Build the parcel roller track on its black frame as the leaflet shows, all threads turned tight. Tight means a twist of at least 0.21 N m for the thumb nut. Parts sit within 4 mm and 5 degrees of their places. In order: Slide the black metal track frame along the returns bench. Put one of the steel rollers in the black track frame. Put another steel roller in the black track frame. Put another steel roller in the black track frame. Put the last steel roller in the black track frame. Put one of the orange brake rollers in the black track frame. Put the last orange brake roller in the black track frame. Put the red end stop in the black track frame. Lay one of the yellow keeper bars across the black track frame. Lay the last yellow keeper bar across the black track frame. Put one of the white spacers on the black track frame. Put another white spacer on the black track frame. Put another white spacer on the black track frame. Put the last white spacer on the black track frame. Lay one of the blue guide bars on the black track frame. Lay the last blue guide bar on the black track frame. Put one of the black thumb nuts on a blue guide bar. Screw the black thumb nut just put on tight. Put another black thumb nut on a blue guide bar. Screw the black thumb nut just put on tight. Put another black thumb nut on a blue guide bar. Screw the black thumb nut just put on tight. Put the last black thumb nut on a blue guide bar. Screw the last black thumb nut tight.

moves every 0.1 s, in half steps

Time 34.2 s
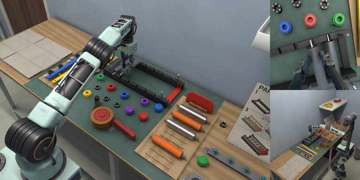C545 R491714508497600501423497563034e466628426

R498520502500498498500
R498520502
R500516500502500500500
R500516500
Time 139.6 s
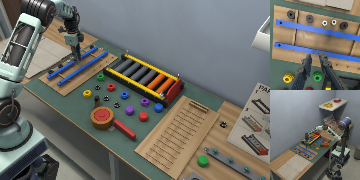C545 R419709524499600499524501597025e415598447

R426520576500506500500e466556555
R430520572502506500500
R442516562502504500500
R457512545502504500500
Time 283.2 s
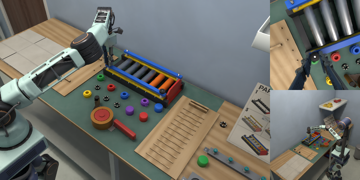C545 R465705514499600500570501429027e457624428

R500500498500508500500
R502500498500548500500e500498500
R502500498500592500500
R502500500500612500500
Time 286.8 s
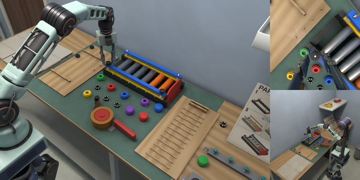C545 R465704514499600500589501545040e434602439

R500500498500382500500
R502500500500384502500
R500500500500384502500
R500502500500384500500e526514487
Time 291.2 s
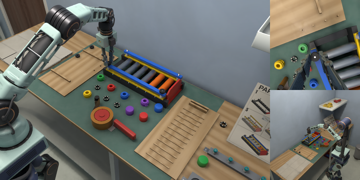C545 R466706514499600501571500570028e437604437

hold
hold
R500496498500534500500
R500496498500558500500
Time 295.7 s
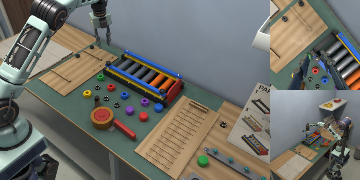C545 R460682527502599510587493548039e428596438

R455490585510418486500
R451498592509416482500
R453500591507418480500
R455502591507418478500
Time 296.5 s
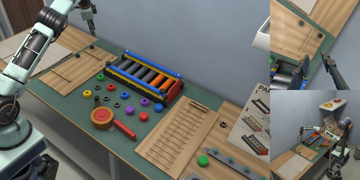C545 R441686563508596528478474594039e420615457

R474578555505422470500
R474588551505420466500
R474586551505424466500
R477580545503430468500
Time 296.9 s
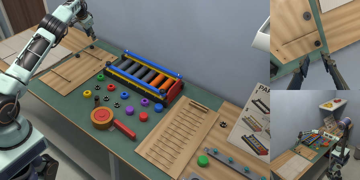C545 R435704575511592537425483564039e418626462

R479574541503436470500
R485554530503452476500
R491532518502470484500
R496512508502486492500
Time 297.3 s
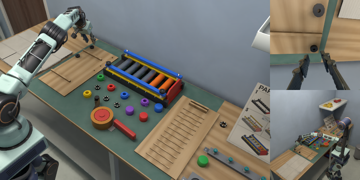C545 R432716581513589543405498532039e415635466

hold
hold
hold
R500510498
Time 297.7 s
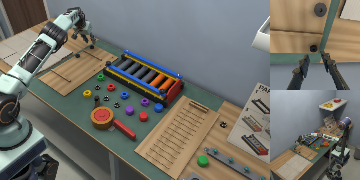C545 R432716582513589544405499530039e416634465

R500518494
R500528492
R500532496
R500532502
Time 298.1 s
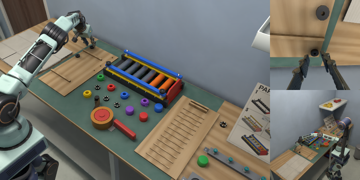C545 R432722580513589544405499530039e416635465

R502528508
R502518508
R502512504
R502504502
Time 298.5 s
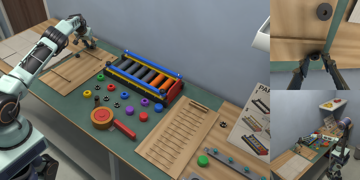C545 R432726582513589544405499530039e415640467

hold
hold
R500500500500500502460
hold
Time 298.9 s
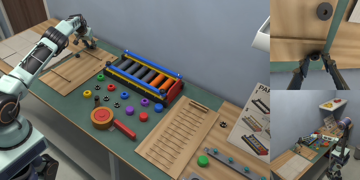C545 R432726582512589544405498530038e415641467

hold
hold
hold
hold
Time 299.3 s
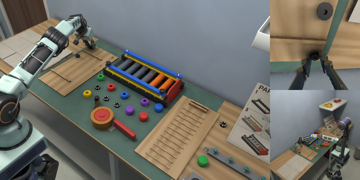C545 R432727582512589544405498530027e415641467

hold
hold
R500490500
R502478498
R510460494500498500500
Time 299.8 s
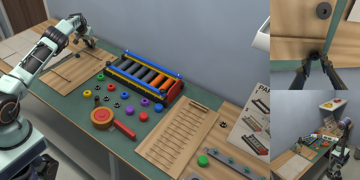C545 R432724582512589544405498530027e416639466

R522446487500496500500e530466483
R539434477498492500500
R557428466498488500500
R567428458498486502500
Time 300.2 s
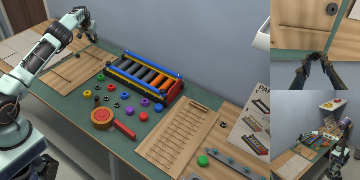C545 R440711577510589544403499525027e424630461

R573432454498486502500
R581446452500486500500
R584460447500484500500
R590474445500484502500
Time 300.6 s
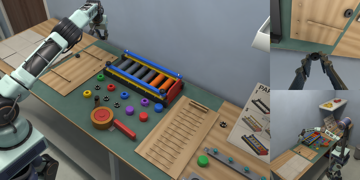C545 R457698566505589545401498514027e436622450

R594480443498486500500
R596486443500486500500
R592490443500486500500e551520458
R590500445500486500500
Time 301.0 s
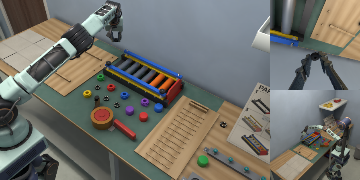C545 R478695554499589546400498502027e448624440

R583506451500488500500
R565514462500490500500
R543520475500492500500
R524522485
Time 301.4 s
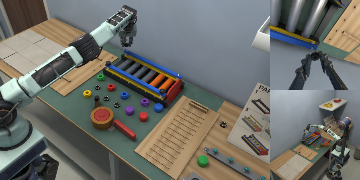C545 R492697545495589546400497494027e453630436

R508516496
R500510500
hold
hold
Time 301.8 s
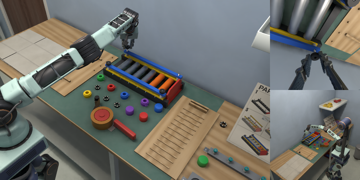C545 R493700545495589546400498494027e454631436

hold
hold
hold
R500498500
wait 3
R498496502
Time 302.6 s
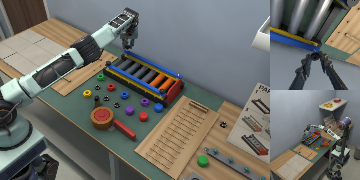C545 R493699545495589546400498494027e454631436

R496496504
R496504504
R498516502
R500520500
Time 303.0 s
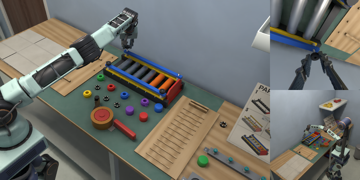C545 R492700545495589546400498494027e453631436

R500516500
R500508500
hold
hold
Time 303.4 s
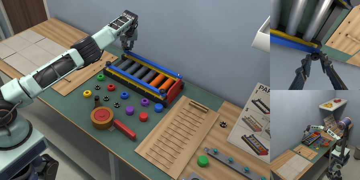C545 R492703545495589546400498494027e454632436

R500500500
hold
R500506500
R500512500500502500500
R500510500500516500500
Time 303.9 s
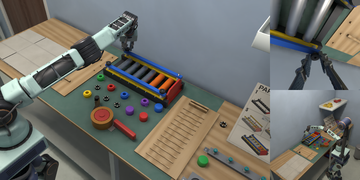C545 R493704545496589546400498496027e454632436

R498504498502528500500
R498502498500534500500
R498502500500536500500
R498500500500536500500
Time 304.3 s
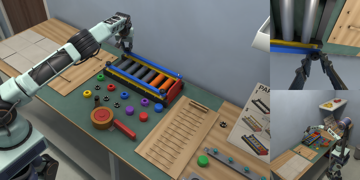C545 R492704545509588546403498522027e453624434

R498500500500536500500
R498500500500534500500
R498500502500534500500
R498500502500536500500
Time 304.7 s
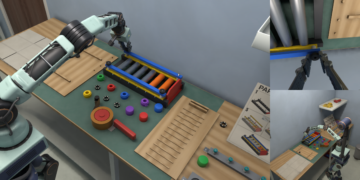C545 R491705545520589541412498547027e447618437

R498498502500536500500e473488523
R498498502500536500500
R498498502500536500500
R498496504500536500500
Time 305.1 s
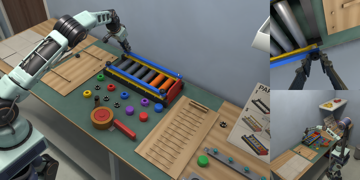C545 R491705546531589534428498570027e440616443

R498496504500534500500
R498496504502536500500
R498494504502536500500
R498494504502534500500
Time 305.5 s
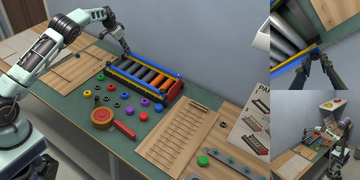C545 R490705546538589524450499586027e433618450

R498494504502534500500
R498494506502536500500
R498494504502534500513
R498494504502520500500
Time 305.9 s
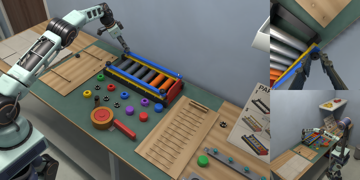C545 R490704547543589513473499596031e428625457

hold
hold
hold
hold
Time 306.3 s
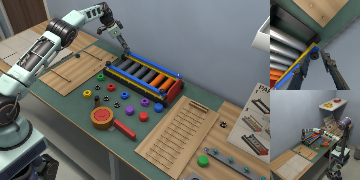C545 R490704547543589513474499596040e427626457

R502502498486460500500
R506504496470420501500
R506498494468404501500
R502496496470402499500
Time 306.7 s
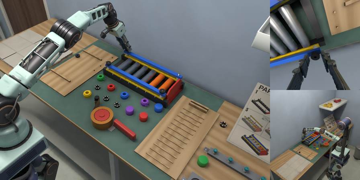C545 R491704546534592519426514566040e432625454

R502496496474400497500
R502500498476400495500
R504502498480400495500e533520481
R502500498482400491500
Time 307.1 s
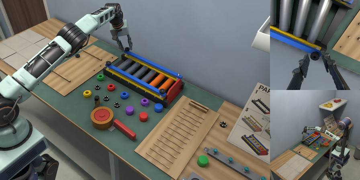C545 R491704546521595525403523495040e439627450

R504500498482402485500
R500500500479400477500
R500502502479400473500
R500502500479402473500
